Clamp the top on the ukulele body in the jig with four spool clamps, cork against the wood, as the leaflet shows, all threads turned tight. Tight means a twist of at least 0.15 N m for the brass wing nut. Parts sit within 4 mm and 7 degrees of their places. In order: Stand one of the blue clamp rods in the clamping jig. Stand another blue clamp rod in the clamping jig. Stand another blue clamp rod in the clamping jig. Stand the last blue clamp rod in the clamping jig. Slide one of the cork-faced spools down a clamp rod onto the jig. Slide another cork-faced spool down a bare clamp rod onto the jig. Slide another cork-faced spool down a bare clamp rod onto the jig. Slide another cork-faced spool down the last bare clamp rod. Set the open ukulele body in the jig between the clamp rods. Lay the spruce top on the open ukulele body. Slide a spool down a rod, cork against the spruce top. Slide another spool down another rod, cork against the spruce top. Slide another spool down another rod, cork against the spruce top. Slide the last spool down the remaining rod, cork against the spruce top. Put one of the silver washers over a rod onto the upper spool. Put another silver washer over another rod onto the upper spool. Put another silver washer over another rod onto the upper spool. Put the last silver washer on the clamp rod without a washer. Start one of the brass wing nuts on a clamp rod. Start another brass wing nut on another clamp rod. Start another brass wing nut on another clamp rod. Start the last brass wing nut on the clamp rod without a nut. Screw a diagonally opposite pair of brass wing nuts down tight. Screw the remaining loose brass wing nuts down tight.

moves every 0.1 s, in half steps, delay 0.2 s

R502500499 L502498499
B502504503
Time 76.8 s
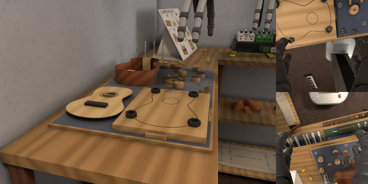C520 R617519480500600500450500413126t518426647i518574647m482574647r482426647e689484477 L541519416500600500550500587126t518574647i518426647m482426647r482574647e611482397

B508513510
B516525519
B524537527
R487500491 B529546534
B532551537
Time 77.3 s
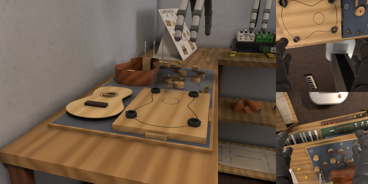C520 R610519475499600499453499412126t518426647i518574647m482574647r482426647e682484474 L536518408499600499547501588126t518574647i518426647m482426647r482574647e606482393

B532552538
B530549536
B526542532
B520532525
B512521516
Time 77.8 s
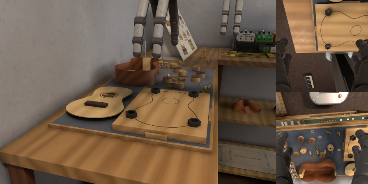C520 R574519449501600500465500406126t518426647i518574647m482574647r482426647e649484460 L510520373501600500535500594126t518574647i518426647m482426647r482574647e585482369

B505508506
hold
hold
hold
hold
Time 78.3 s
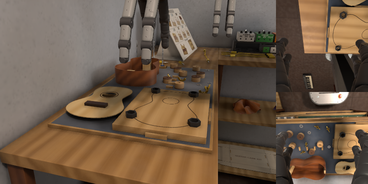C520 R567519442500600500469500405126t518426647i518574647m482574647r482426647e638484453 L506519363500600500531500595126t518574647i518426647m482426647r482574647e578482359

hold
hold
hold
hold
hold
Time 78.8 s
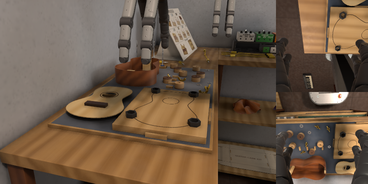C520 R566519442500600500469500405126t518426647i518574647m482574647r482426647e637484453 L505519363500600500531500595126t518574647i518426647m482426647r482574647e578482359

R502500506 L502498501500508500500
R490502517501500502500t500506500i500494500m500494500r500506500 L496498493500544500500
R478504528t500512500i500489500m500489500r500511500 L490500486500586500500
R471504539501500504500t500511500i500489500m500489500r500511500 L489500482500608500500
R466506546t500509499i500489499m500489499r500511499 L489498482500610500500
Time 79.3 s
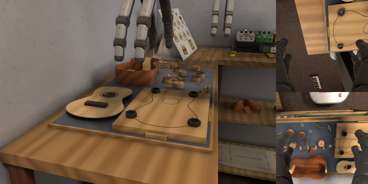C520 R565519445499600500469500405125t518429647i518570647m482570647r482430647e637484453 L505519363500600500551500586126t518574647i518426647m482426647r482574647e577483359

R464506553501500504500t500506500i500489500m500489500r500511500 L489496482500610500500
R463506557503500505500t500505500i500489500m500489500r500511500 L490498484498612501500
R464506559503500505500t500505500i500488500m500488500r500512500 L492498484498612501500
R463506557502500506500t500507500i500489500m500489500r500511500 L492498484500612500500
R461506558502500506500t500508500i500489500m500489500r500511500 L489498482500612500500
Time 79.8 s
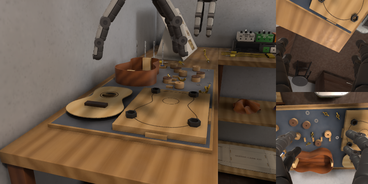C520 R555521458497600501469500405094t518443647i518553647m482553647r482447647e630487452 L501519358500600500600500503126t518574647i518426647m482426647r482574647e573484358

R461506556503500505500t500508500i500488500m500488500r500512500 L487498483500610500500
R461506556503500505500t500509500i500488500m500488500r500512500 L490498484500610500500
R461506558502500506500t500509500i500488500m500488500r500512500 L490498484500612500500
R461506558502500506500t500509500i500488500m500488500r500512500 L492498484500612500500
R461506558503500505500t500510500i500488500m500488500r500512500 L492498484498612501500
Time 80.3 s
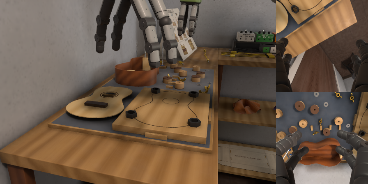C520 R544523473493600502469500405065t518455647i518536647m482536647r482464647e620489454 L498519354500600500555500417126t518574647i518426647m482426647r482574647e570484357

R461506558503500505500t500512500i500487500m500487500r500513500 L490498484498612501500
R461506556502500506500t500512500i500493500m500493500r500507500 L490496484500610500500
R461506556502500506500t500512500i500494500m500494500r500506500 L490496484500610500500
R461506558504500507500t500513500i500496500m500496500r500504500 L489498482500612500500
R461506558t500503499i500493498m500493498r500507498 L489498482500612500500
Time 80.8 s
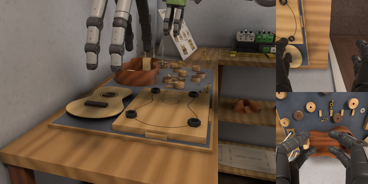C520 R533525488489599503469500405032t518472647i518520647m482520647r482480647e608491460 L495519349500600500458500409126t518574647i518426647m482426647r482574647e567484356

R463506555502500506500t500512496i500479492m500479492r500521492 L492498484500612500500
R463506555502500506500t500503500i500499500m500499500r500501500 L492498484499612502500
R461506558502500506500t500510498i500491497m500491497r500509497 L490498484499608502500
R461506558503500505500t500499502i500510504m500510504r500490504 L489496482500592500500
R461506558504500507500t500498501m500507502r500493502 L489496482500572500500
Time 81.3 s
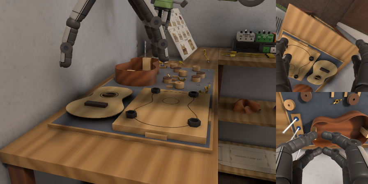C520 R522528504485599504470500405007t518485645i518508644m482509644r482491644e598491467 L491519345500600500401500488126t518574647i518426647m482426647r482574647e563484354

R463506555 L495498489500540500500
R463506555502502506500
R461506556502502506500i500502500
R461506558502500508500
R461506556
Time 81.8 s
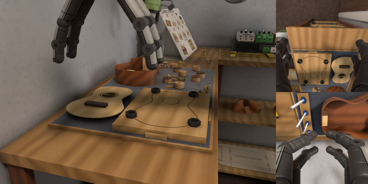C520 R511530519481598506469500405016t518483646i518516647m482516646r482484646e589488476 L489518342500600500405500531126t518574647i518426647m482426647r482574647e560484352

R463508555503500505500
R465510550503500505500
R472512542502500506500
R476516535
R480518528
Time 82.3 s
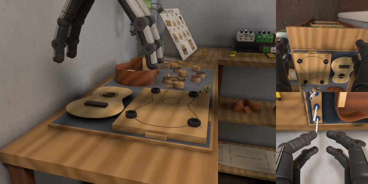C520 R501532534477597507470500405017t518483646i518517647m482516646r482484646e580482485 L489518342500600500405500530126t518574647i518426647m482426647r482574647e561484352

R489512515503500503500
hold
hold
hold
hold
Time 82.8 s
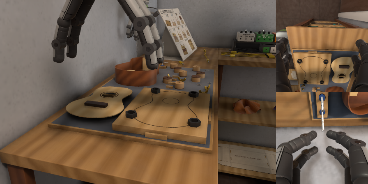C520 R497535539475597508469500405017t518483646i518517647m482516646r482484646e576479490 L489518342500600500405500530126t518574647i518426647m482426647r482574647e561484352

hold
L502498499
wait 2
R501516498 L504498499
R501536496
R501550496
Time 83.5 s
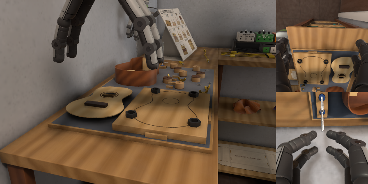C520 R497535539475597508469500405017t518483646i518517647m482516646r482484646e576480489 L489518342500600500405500530126t518574647i518426647m482426647r482574647e561484352

R501552498
R504548499
R502540499500500500500
R502522499
hold
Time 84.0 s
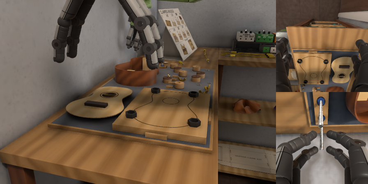C520 R497548538476597508470500405017t518483646i518517647m482516646r482484646e576483489 L489518342500600500405500530126t518574647i518426647m482426647r482574647e561483352

R504498499
hold
Rt500502500i500497500m500497500r500503500
Rt500505500i500495500m500495500r500505500
hold
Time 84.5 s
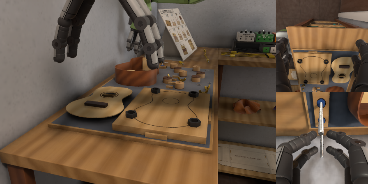C520 R497550538476597508470500405017t518483646i518517647m482516646r482484646e576483489 L489518342500600500405500530126t518574647i518426647m482426647r482574647e561483352

Rt500505500i500495500m500495500r500505500
Rt500505500i500495500m500495500r500505500
Rt500505500i500495500m500495500r500505500
Rt500505500i500495500m500495500r500505500
Rt500501499i500498499m500499499r500501499
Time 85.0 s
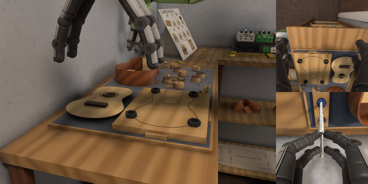C520 R497550538476597508470500405004t518490647i518510647m482509647r482491647e576483489 L489518342500600500405500530126t518574647i518426647m482426647r482574647e561483352

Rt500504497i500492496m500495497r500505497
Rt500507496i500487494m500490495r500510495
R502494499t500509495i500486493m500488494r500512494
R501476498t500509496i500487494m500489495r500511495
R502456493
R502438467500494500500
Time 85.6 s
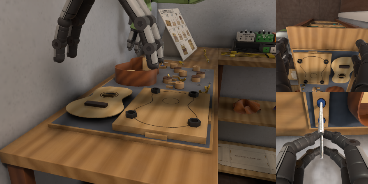C520 R497550538476597508470500405000t518492646i518508646m482506645r482494645e576483489 L489518342500600500405500530126t518574647i518426647m482426647r482574647e561483352

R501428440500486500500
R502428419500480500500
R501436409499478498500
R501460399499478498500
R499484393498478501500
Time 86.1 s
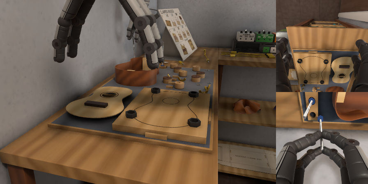C520 R497535528474596506477500403000t518494645i518505645m482505645r482495645e579484483 L489518342500600500405500530126t518574647i518426647m482426647r482574647e561483352

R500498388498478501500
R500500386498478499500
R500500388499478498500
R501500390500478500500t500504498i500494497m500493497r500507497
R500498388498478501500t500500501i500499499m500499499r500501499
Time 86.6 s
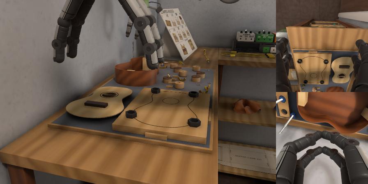C520 R496530499474597501497500400000t518494645i518505645m482506645r482494645e582488471 L489518342500600500405500530126t518574647i518426647m482426647r482574647e561483352

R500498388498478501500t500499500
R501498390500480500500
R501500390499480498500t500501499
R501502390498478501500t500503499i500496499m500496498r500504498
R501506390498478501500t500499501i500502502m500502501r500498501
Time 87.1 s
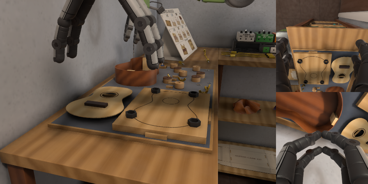C520 R496530470474597496516501401000t518492646i518506645m482507645r482493645e585491460 L489518342500600500405500530126t518574647i518426647m482426647r482574647e561483352

R501510392498478501500t500502501i500499501m500499501r500501501
R499510393498480501500t500503501i500498501
R501510392498480501500m500497500r500503500
R501510390498478501500t500503498i500495498m500496498r500504498
R501510390500478500500t500504498i500493497m500494498r500506498
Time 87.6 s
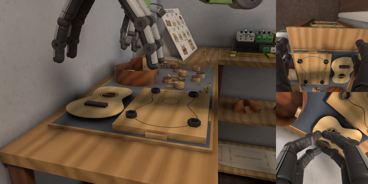C520 R495532441476597491535500406000t518493647i518507647m482507646r482493646e584492450 L489518342500600500405500530126t518574647i518426647m482426647r482574647e561483352

R502508413500482500500t500504498i500493497e488488468
R501502456e494492485
Re498498499
hold
R503498503
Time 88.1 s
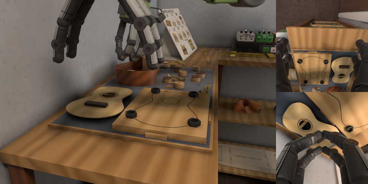C520 R494534417478597488549500413000t518494647i518506647m482506647r482494647e582491441 L489518342500600500405500530126t518574647i518426647m482426647r482574647e561483352

R502500501500500500500
R503498520500504500500t500501498i500497498m500497498r500503498
R502496549500510500500t500496499i500504499m500504499r500496499
R502498578500516500500t500490500i500510500m500510500r500490500
R501498599500520500500t500490501i500511501m500510501r500490501
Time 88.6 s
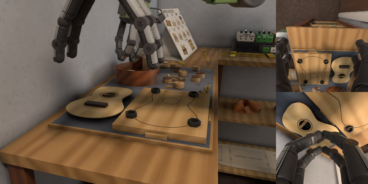C520 R494534419478597488548500412000t518493647i518506647m482506647r482494647e582491442 L489518342500600500405500530126t518574647i518426647m482426647r482574647e561483352

R501496607500522500500t500493501i500508501m500508501r500492501
R501496609500522500500t500498500m500503500r500497500
R501496607500522500500
R501498607500524500500
R500496605502524499500
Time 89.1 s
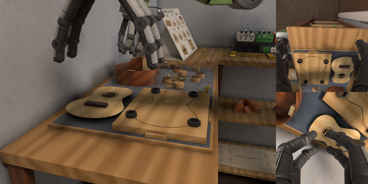C520 R494534443476597491532500405017t518483647i518516647m482516647r482484647e584493451 L489518342500600500405500530126t518574647i518426647m482426647r482574647e561483352

R502496605502522499500
R501496607502522499500
R501498607501522502500
R501496607501522502500
R503498607500522500500
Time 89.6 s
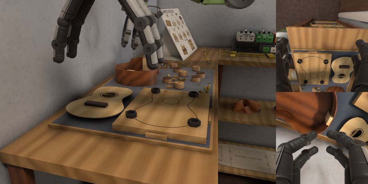C520 R494533471475597497512500401017t518483646i518517647m482516646r482484646e583492460 L489518342500600500405500530126t518574647i518426647m482426647r482574647e561483352

R501496607502522499500
R500496605502524499500
R500494605502524501500
R500496605501522502500
R500496605500522500500
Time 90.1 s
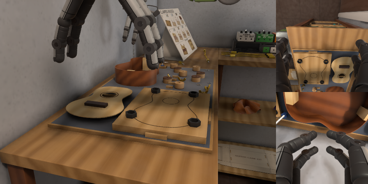C520 R494533499475597502492499400017t518483646i518517647m482516646r482484646e580489471 L489518342500600500405500530126t518574647i518426647m482426647r482574647e561483352

R500496605500522500500
R501504591502518501500
R502516570502514501500
R502516541
hold
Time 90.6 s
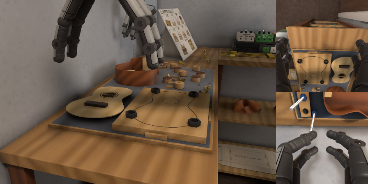C520 R493533527476597506473499404017t518483646i518517647m482516646r482484646e575482484 L489518342500600500405500530126t518574647i518426647m482426647r482574647e561483352

R504498501
hold
hold
R502498499500502500500
R502504499
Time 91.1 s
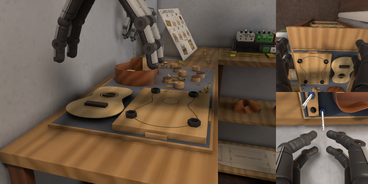C520 R493535532476597508470500405017t518483646i518517647m482516646r482484646e574481487 L489518342500600500405500530126t518574647i518426647m482426647r482574647e561483352

R499522496
R500540494
R501550496
R502550499
R502546499
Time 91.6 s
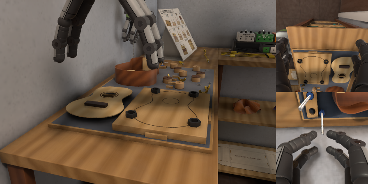C520 R493540532476597508469500405017t518483646i518517647m482516646r482484646e574482486 L489518342500600500405500530126t518574647i518426647m482426647r482574647e561483352

R504538499
R504520499
hold
hold
hold
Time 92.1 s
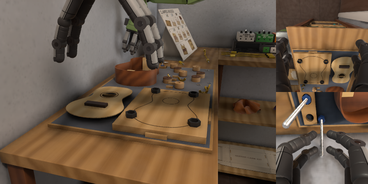C520 R493551532476597508469500405017t518483646i518517647m482516646r482484646e574484486 L489518342500600500405500530126t518574647i518426647m482426647r482574647e561483352

hold
Rt500501500i500498500m500499500r500501500
Rt500505500i500494500m500496500r500504500
hold
Rt500505500i500494500m500495500r500505500
Rt500505500i500494499m500495500r500505500
Rt500505500i500494500m500495500r500505500
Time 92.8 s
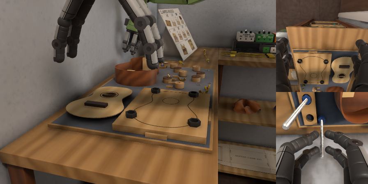C520 R493551532476597508469500405008t518488646i518512647m482513646r482487646e574484486 L489518342500600500405500530126t518574647i518426647m482426647r482574647e561483352

Rt500505500i500494500m500495500r500505500
Rt500499500i500500499m500495500r500505500
Rt500502499i500496498m500499499r500501499
Rt500506497i500491496m500495497r500505497
Rt500510496i500486495m500490495r500510495
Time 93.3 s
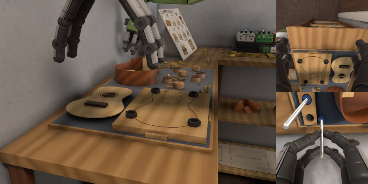C520 R493551532476597508469500405003t518490647i518509647m482507647r482493647e574484486 L489518342500600500405500530126t518574647i518426647m482426647r482574647e561483352

Rt500511495i500484493m500488494r500512494
Ri500485493m500489495r500511495
R503484495
R502462491500498500500
R502438475500492500500
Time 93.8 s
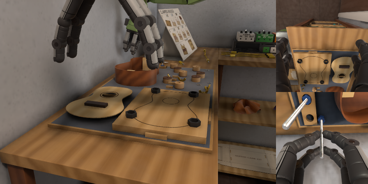C520 R493551531476597508469500405000t518491647i518508647m482506645r482494645e574484486 L489518342500600500405500530126t518574647i518426647m482426647r482574647e561483352

R503422450500486500500
R503426425500482500500
R503444408500480500500
R502468394500480500500
R502488388499480498500
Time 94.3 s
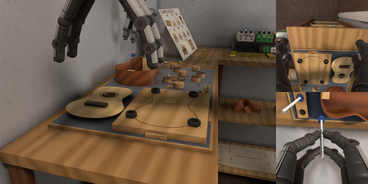C520 R493533517474596505481500402000t518491647i518508647m482506645r482494645e577486479 L489518342500600500405500530126t518574647i518426647m482426647r482574647e561483352

R503498385498480499500e514512451
R503500385498480499500
R503500385498480501500
R503500385500480500500
R503498385500480500500
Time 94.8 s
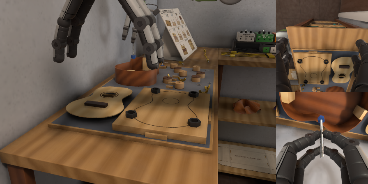C520 R493532490474597501496500400000t518491647i518508647m482506645r482494645e581489468 L489518342500600500405500530126t518574647i518426647m482426647r482574647e561483352

R501498386498480501500
R504502387498480501500
R504502387500480500500
R504506387500480500500
R502506388498480501500
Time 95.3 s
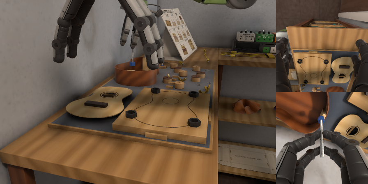C520 R493532460474597497514501401000t518491647i518508647m482506645r482494645e583492457 L489518342500600500405500530126t518574647i518426647m482426647r482574647e561483352

R502508388498480501500
R504508389498480501500
R504508387498480501500
R503506390498480501500
R504508387500480500500
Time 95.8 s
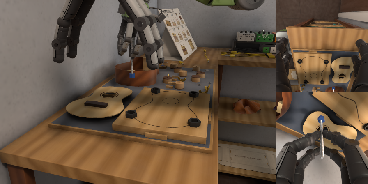C520 R493535430475597492532501405000t518491647i518508647m482506645r482494645e583493446 L489518342500600500405500530126t518574647i518426647m482426647r482574647e561483352

R504508389500482500500
R504508387498480501500
R504508389498480501500
R504514404498484501500
R504522427498488501500
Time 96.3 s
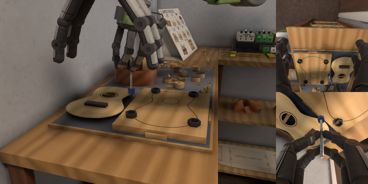C520 R493537400478597488548500413000t518491647i518508647m482506645r482494645e579490435 L489518342500600500405500530126t518574647i518426647m482426647r482574647e561483352

R504520458
R502508485
hold
hold
hold
